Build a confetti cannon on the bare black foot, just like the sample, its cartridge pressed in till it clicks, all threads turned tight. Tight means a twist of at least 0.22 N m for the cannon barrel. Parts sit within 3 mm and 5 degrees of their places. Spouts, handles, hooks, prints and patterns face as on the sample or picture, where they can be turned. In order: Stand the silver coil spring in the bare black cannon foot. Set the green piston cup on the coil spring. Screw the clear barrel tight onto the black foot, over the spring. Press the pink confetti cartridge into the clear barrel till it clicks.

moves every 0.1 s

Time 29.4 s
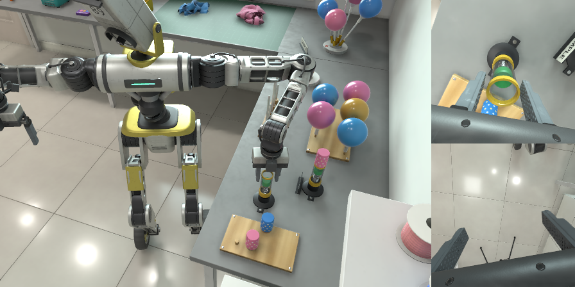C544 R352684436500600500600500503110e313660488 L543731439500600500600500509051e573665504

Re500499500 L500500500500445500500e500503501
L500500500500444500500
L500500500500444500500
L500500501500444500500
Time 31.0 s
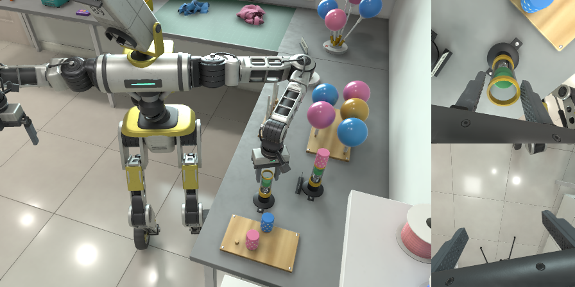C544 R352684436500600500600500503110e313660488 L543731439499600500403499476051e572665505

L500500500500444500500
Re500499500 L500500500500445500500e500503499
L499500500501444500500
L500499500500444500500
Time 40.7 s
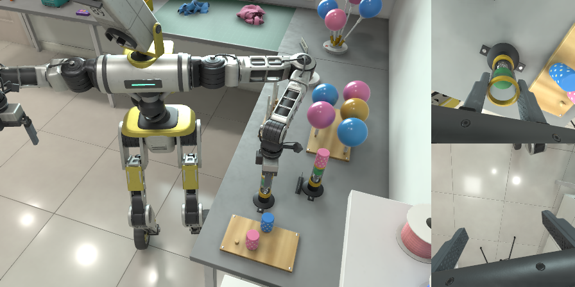C544 R352684436500600500600500503110e313661488 L543732439500600500478500402040e573664504

Re500499500 L500500500500557500500e500503500
L500500500500557500500
L500500500500556500500
L500500500500556500500
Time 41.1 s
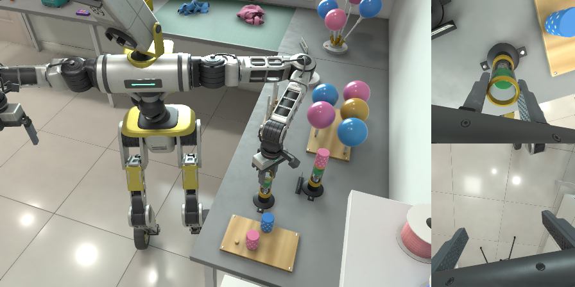C544 R352684436500600500600500503110e313660488 L543732439500600500414500450040e573665504

L500500500500556500500
L500500500500556500500
L500500500500556500500
L500500500500556500500
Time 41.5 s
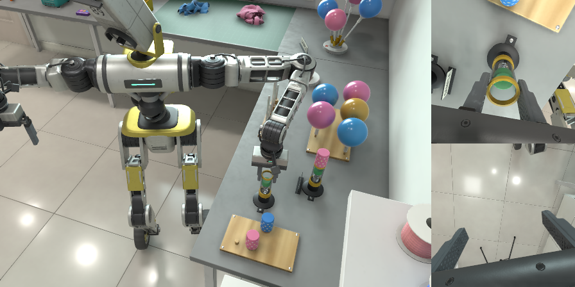C544 R352684436500600500600500503110e313660488 L543732439500600500404500529040e573664504

L500500500500556500500e499502501
L500500500500557500500
L500500500500557500500
L500500500500556500500
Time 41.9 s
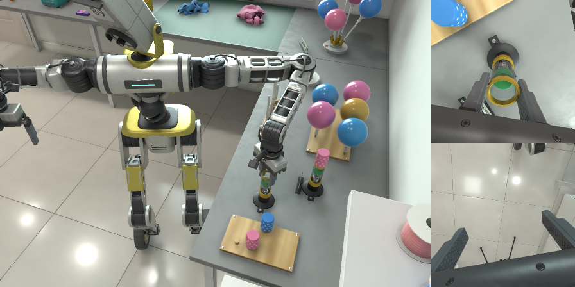C544 R352684436500600500600500503110e313661488 L543732439500600500457500590040e573664504

L500500500500556500500
L500500500500556500500
L500500500500556500500
L500500500500556500500
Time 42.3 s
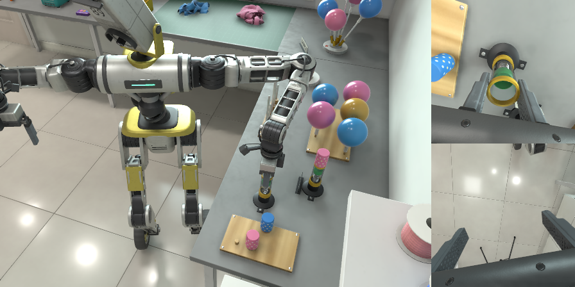C544 R352684436500600500600500503110e313661487 L543732439500600500536500593040e573664504

Re500499500 L500500500500556500500e500503500
L500500500500556500500
L500500500500556500500
L500500500500557500500
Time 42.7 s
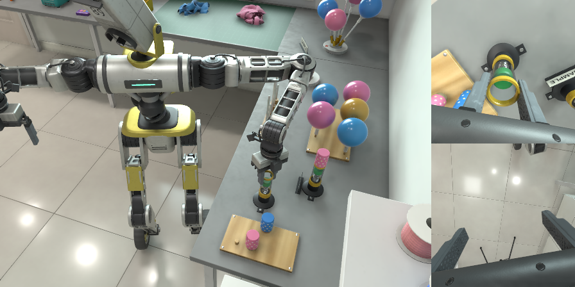C544 R352684436500600500600500503110e313661488 L543732439500600500589500547040e573664504

L500500500500557500500
L500500500500544500500
L500500500500522500500
hold
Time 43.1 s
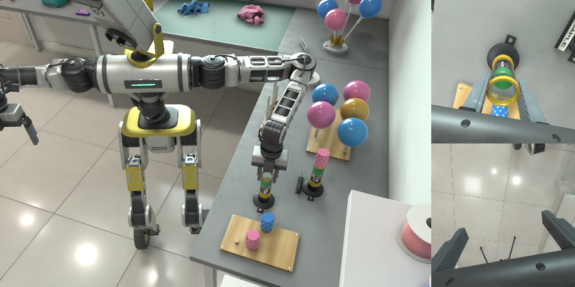C544 R352684436500600500600500503110e313661488 L543732439500600500597500478040e573664504

hold
L500500500500500500512
hold
hold
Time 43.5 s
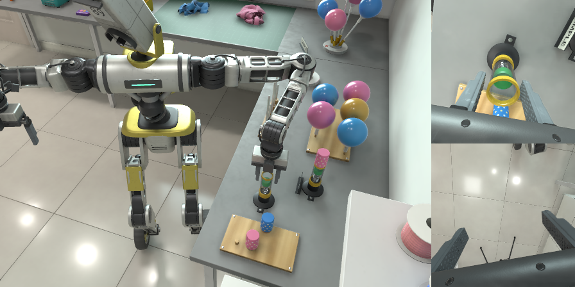C544 R352684436500600500600500503110e313661488 L543732439500600500597500477052e573664504

hold
L500500500500496500500
L500500500500477500500
L500500500500456500500
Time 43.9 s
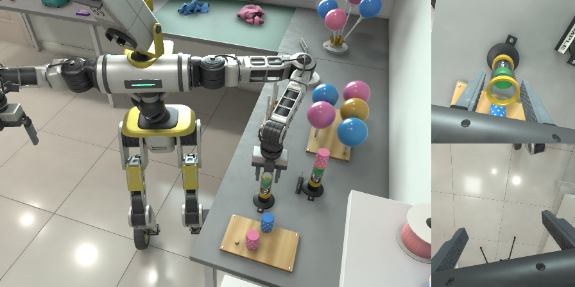C544 R352684436500600500600500503110e313661488 L543732439500600499600500490052e573664504

L500500500500446500500
L500500500500444500500
L500500500500444500500
L500500500500444500500
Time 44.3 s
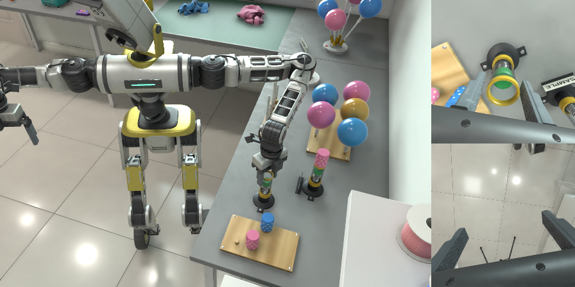C544 R352684436500600500600500503110e313661488 L543732439500600500576500565052e573663504

L500500500500444500500
L500500500500444500500
L500500500500444500500
L500500500500444500500e500502501
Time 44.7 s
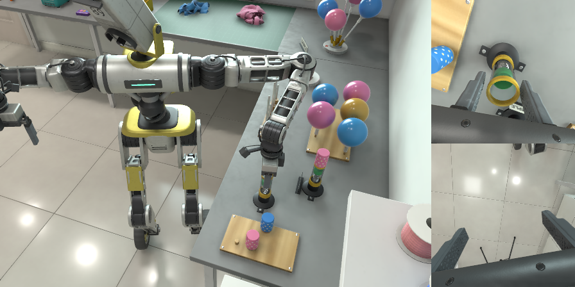C544 R352684436500600500600500503110e313661488 L543732439500600500504500600052e573663504

L500500500500444500500
L500500500500444500500
L500500500500444500500
L500500500500444500500
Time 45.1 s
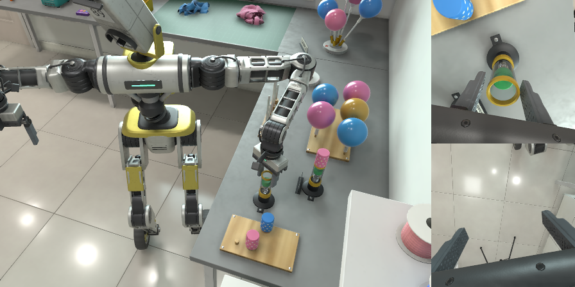C544 R352684436500600500600500503110e313661487 L543732439500600500430500571052e573664504

L500500500500444500500
L500500500500444500500
Re500499500 L500500500500444500500e500503501
L500500500500444499500
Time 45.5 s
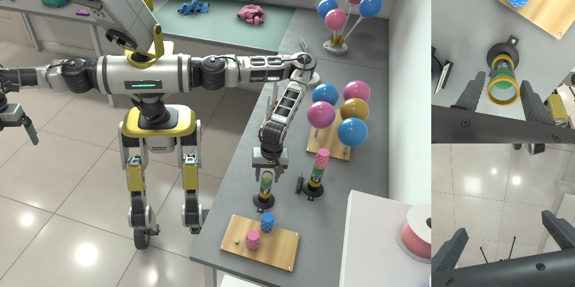C544 R352684436500600500600500503110e313661487 L543732439499600500400499497052e573664504

L500500500500444499500
L500501501500444500500
L500500500500444500500
L500500500500444500500
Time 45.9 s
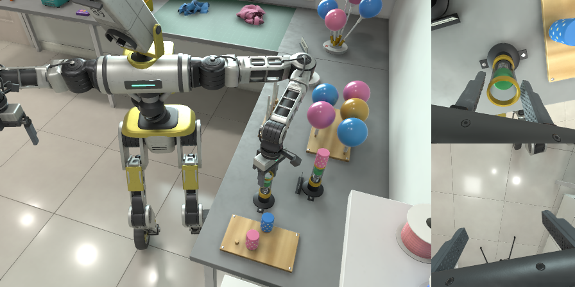C544 R352684436500600500600500503110e313661487 L543732439500600500427500432052e573664504

L500500500500444500500
L500500500500444500500
L500500500500444500500
Re500499500 L500500500500444500500e500503500
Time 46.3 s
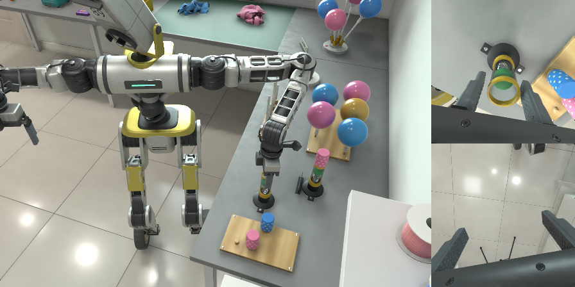C544 R352684436500600500600500503110e313661487 L543732439500600500511500401052e573663504

L500500500500444500500
L500500499500448500500
L499500500500467500500
L499500500500487500500
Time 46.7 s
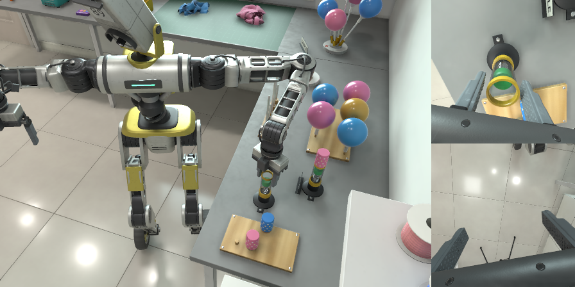C544 R352684436500600500600500503110e313661487 L543732439500600500571500430052e573664504

L500500500
L500500500500500500483
L500500500
hold
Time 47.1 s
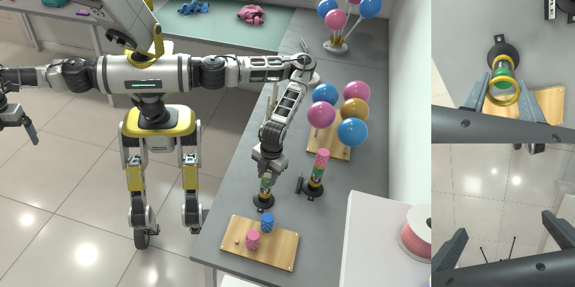C544 R352684436500600500600500503110e313661487 L543732439500600500573500432040e573664504

hold
L500500500500504500493
L500500500500523500500
L500500500500544500500
